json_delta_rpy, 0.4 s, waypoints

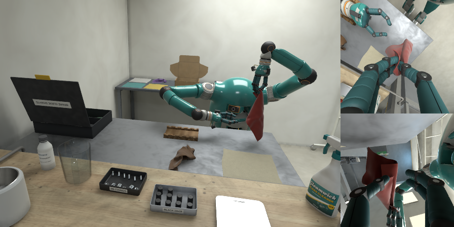R 394 -51 117, -18 98 -11, -98 -17 8, 35, tips 0 -26 145, 12 26 147, -12 27 146. L 421 54 314, 6 -5 -100, -55 83 -7, 0, tips 0 6 146, 12 -5 147, -12 -6 147. Base. Camera 1698 -242 621, -92 -15 -36, -17 98 3

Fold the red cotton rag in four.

{"right": {"position": {"x": 19.0, "y": 11.5, "z": -2.5}, "rotation": {"roll": -2.9, "pitch": 6.5, "yaw": 13.7}, "grip": 0.21, "thumb": {"thumb_x": 0.0, "thumb_y": 3.3, "thumb_z": 0.0}, "index": {"index_x": 0.0, "index_y": -4.3, "index_z": 0.0}, "middle": {"middle_x": 0.0, "middle_y": -4.4, "middle_z": 0.0}}, "left": {"position": {"x": 0.2, "y": 0.6, "z": -0.4}, "rotation": {"roll": -0.1, "pitch": 0.0, "yaw": 0.3}, "thumb": {"thumb_x": 0.0, "thumb_y": -7.8, "thumb_z": -3.4}, "index": {"index_x": 0.0, "index_y": 5.8, "index_z": -2.7}, "middle": {"middle_x": 0.0, "middle_y": 7.5, "middle_z": -3.2}}, "base": {"forward": -0.1, "left": 0.2, "turn_left": 0.0}}
